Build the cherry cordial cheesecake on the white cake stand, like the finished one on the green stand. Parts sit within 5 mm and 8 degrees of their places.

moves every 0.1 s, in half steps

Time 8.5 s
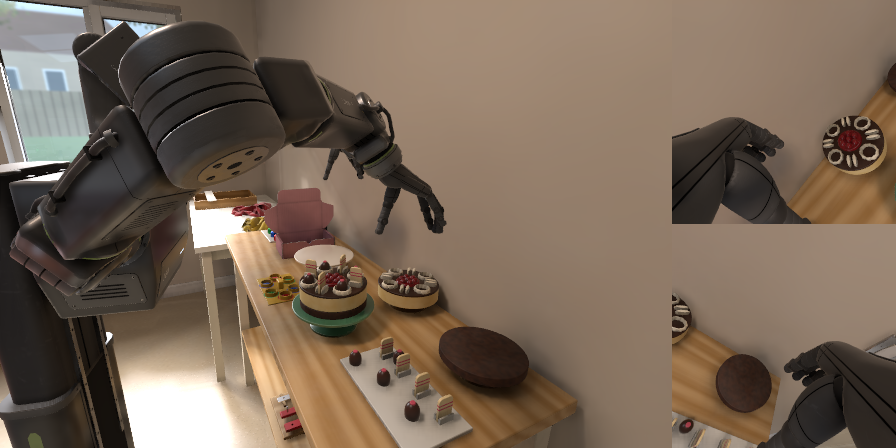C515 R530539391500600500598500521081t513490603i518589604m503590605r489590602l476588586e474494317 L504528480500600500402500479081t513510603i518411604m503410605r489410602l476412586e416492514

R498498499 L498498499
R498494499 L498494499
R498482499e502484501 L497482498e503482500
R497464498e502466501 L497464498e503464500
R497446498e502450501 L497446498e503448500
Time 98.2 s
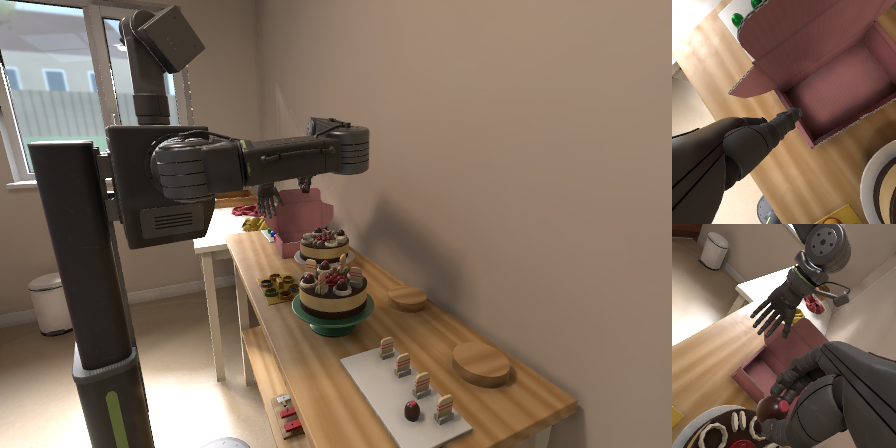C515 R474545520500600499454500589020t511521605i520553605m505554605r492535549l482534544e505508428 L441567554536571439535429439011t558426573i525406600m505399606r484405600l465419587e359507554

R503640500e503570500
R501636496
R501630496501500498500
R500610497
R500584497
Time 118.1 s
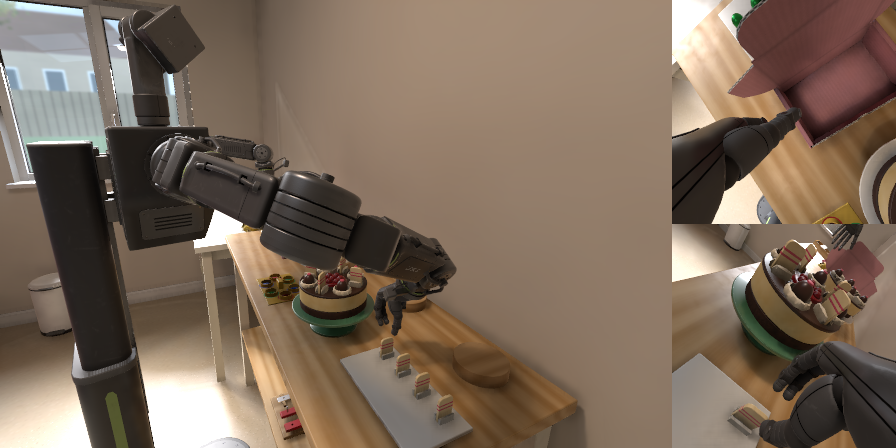C515 R527598407500600500458500591028t513519605i520559605m505560605r491534555l482533550e492522341 L441567554536571439535429439011t558426573i525406600m505399606r484405600l465419587e359507554

hold
R496500502
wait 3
R498498499
hold
hold
R498508499t500506500i500495500m500495500
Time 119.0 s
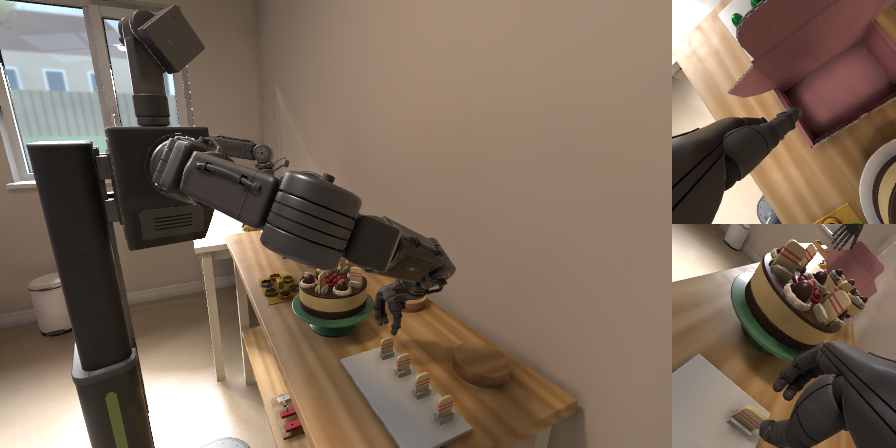C515 R527598407500600500458500591028t513519605i520559605m505560605r491534555l482533550e492522341 L441567554536571439535429439011t558426573i525406600m505399606r484405600l465419587e359507554

R498520499500502500500
R498532499t500506500i500495500m500495500
R498538499t500505500i500495500m500495500
R497536498t500505500i500495500m500495500e511506513
R497530498t500505500i500494500m500495500
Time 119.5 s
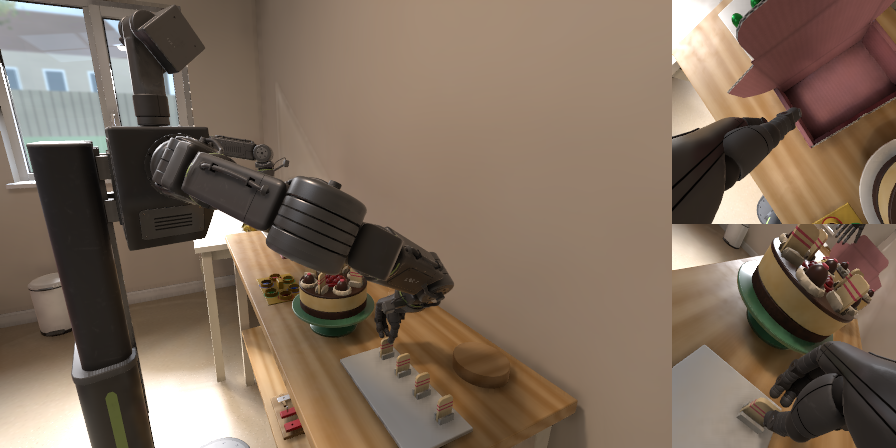C515 R527605407499600500458500591012t513528605i520551606m505552605r491534555l482533550e493524342 L441567554536571439535429439011t558426573i525406600m505399606r484405600l465419587e359507554

R498518499t500505500i500494500m500495500
Rt500505500i500494500m500495500
Rt500506500i500494500m500495500
Rt500501499i500499499m500495499
Rt500506497i499496498m500498498l501500499
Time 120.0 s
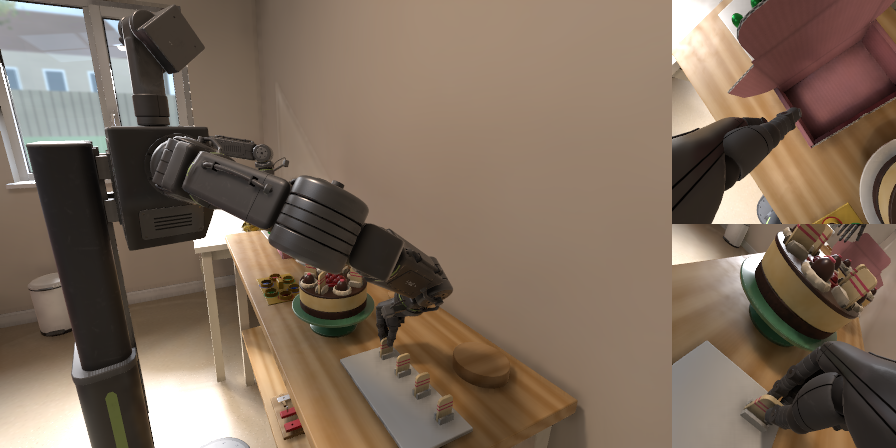C515 R527607407500600500458500591002t513530605i520545606m505545606r491534555l482533550e494524343 L441567554536571439535429439011t558426573i525406600m505399606r484405600l465419587e359507554

Rt501511496i499495498m500498498r500500498l501500498
hold
Rr500500497l501500498
R498490499t501509497m500496498l501500498
R498476499
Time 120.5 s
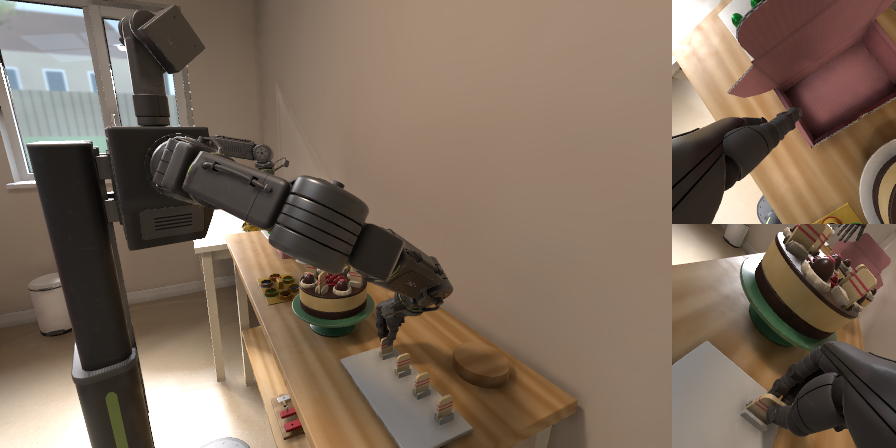C515 R527606407500600500458500591001t513532605i521545606m506546605r491534552l483533547e494524343 L441567554536571439535429439011t558426573i525406600m505399606r484405600l465419587e359507554

R498452499r500500498l500500498
R498428499
R497404500
R497382498i498495498r500501498l500501499
R496368499
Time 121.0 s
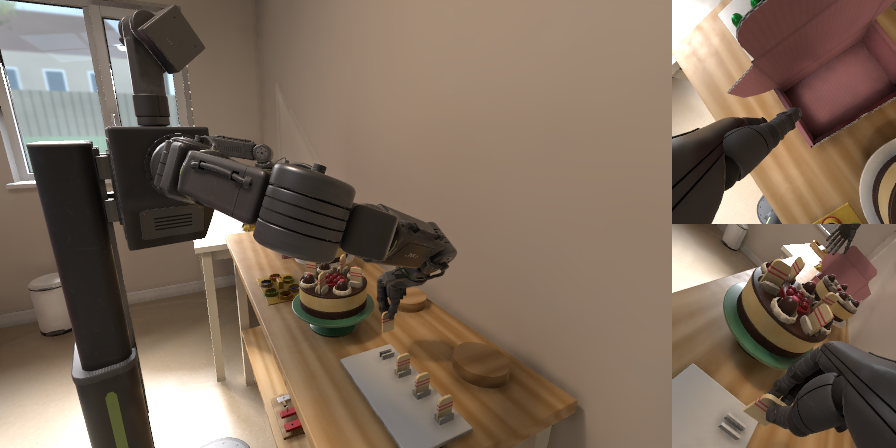C515 R527588407500600500459500591001t513532605i520545606m506546605r492534550l482533545e490520339 L441567554536571439535429439011t558426573i525406600m505399606r484405600l465419587e359507554

R497362500500502500500
R491364513
R484372533500506500500r500501499l500501499
R471394561500512500500
R460426590502518501500
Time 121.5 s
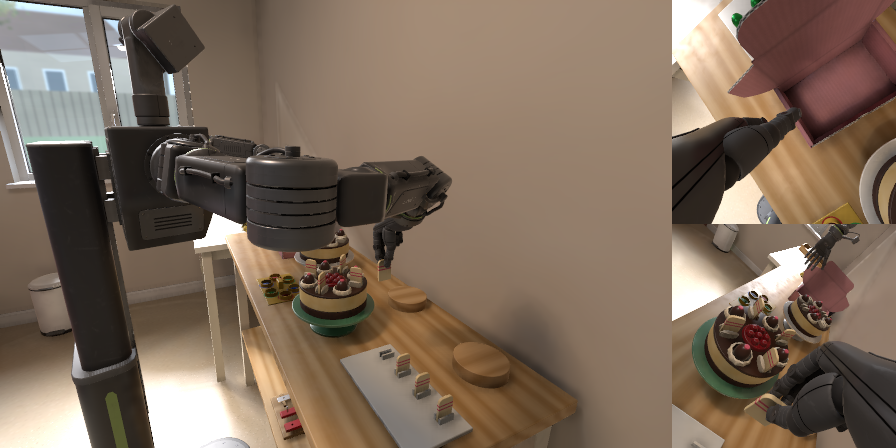C515 R525563412501600500462501592001t513532605i520545606m506546605r492535549l482534544e488515336 L441567554536571439535429439011t558426573i525406600m505399606r484405600l465419587e359507554

R451460613502520501500
R446486624502522501500
R445500628502524501500e552508557
R442504628503524500500e555506567
R442506628503524500500e557508578
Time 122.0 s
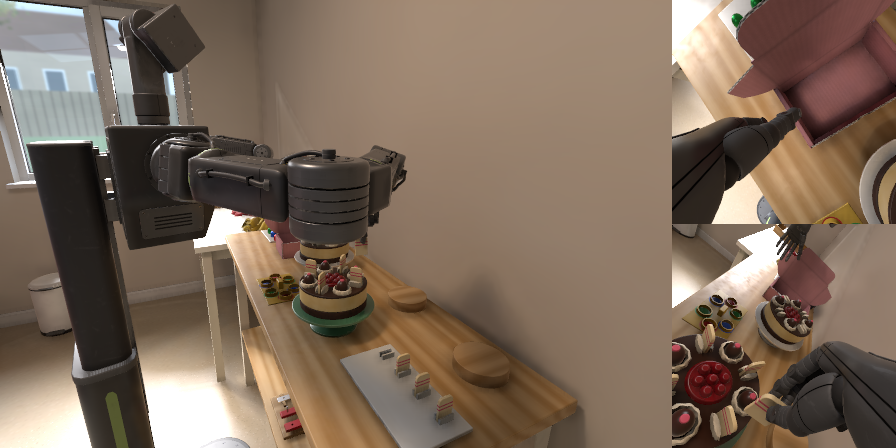C515 R513559440500600499479501598001t513532605i520545606m506546605r492535549l482535544e497517346 L441567554536571439535429438011t558426573i525406600m505399606r484405600l465419587e359507554

R441506630503522500500e561506593
R441508630503524500500
R444506630503524500500
R442506628503524500500
R442506628503524500500
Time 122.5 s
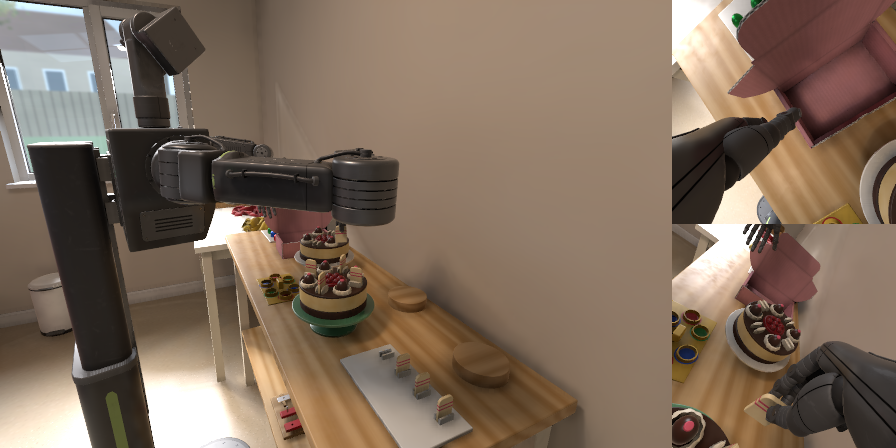C515 R501561468500600500496500600001t513532605i520545606m506546605r492535549l482535544e509518367 L441567554536571439535429438011t558426573i525406600m505399606r484405600l465419587e359508554

R442508628503524500500
R442508628501524498500
R444508630501524498500
R444508630501524498500
R445508628503524500500e484504649
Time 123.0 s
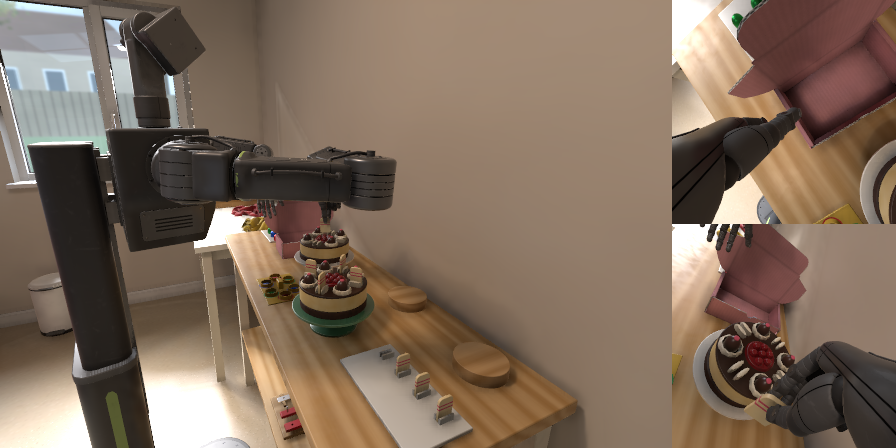C515 R490562496500600499514501599001t513532605i520545606m506546605r492535549l482535544e513520398 L441567554536571439535429439011t558426573i525406600m505399606r484405600l465419587e359508554

R444508627503524500500
R444508627503524500500
R444510627501524498500
R447518622501522498500
R451528613501520498500
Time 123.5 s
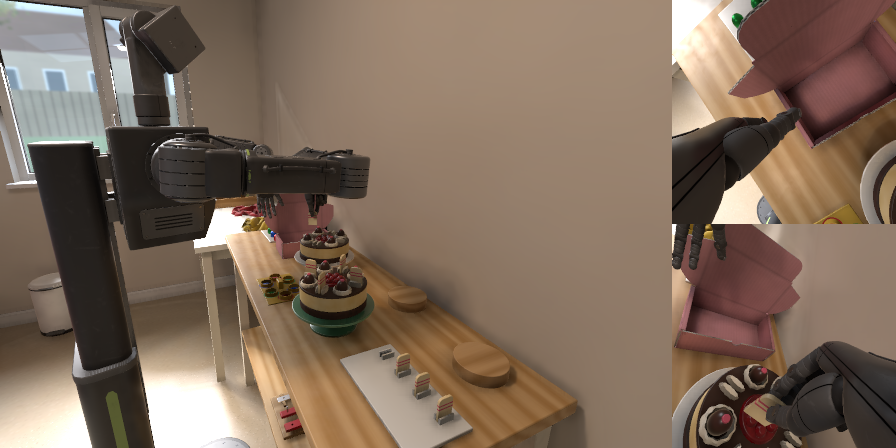C515 R478565523500600500531500595001t513532605i520545606m506546605r492535549l482535544e505521429 L441567554536571439535429439011t558426573i525406600m505399606r484405600l465419587e359507554

R461538585501516498500e442518588
R476544551t502509497e460520552
R489538522503506500500e479514526
R497524505503502500500e490514510
hold
